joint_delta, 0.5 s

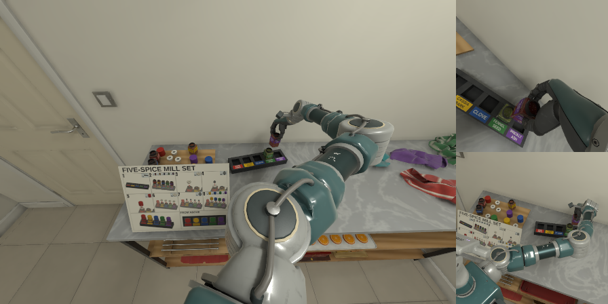R joints 93 127 -110 60 114 -45 -21, 52 -793 175, 2 15 -99, 60 -80 -10, 39, tips 15 20 124, 24 73 125, 6 73 125, -10 42 56, -22 42 51. Torso joints 843. Base. Head -70 45. Camera 76 -85 708, 24 -66 -71, -94 -34 0

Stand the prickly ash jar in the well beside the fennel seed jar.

R614492418378512492422486t502521495i499489498m499490497r500500500l501499501 B500500500 E500500
